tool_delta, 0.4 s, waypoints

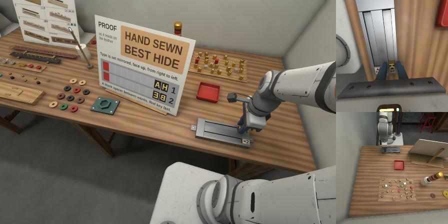R 283 498 269, 0 100 0, 23 0 97, 26. Base. Camera 541, 0 83 56, 100 0 0

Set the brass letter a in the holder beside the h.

R505549477500500518500
